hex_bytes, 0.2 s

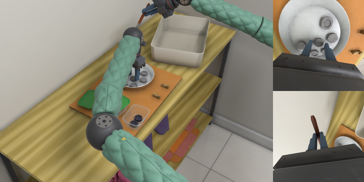R 43 711 1324, -81 52 26, 54 84 2, 11. L -15 931 1126, 0 100 0, 70 0 -71, 41. Camera 972, 0 67 74, 100 0 0

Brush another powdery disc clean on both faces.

801802807800800800FEF806800858800800800A18
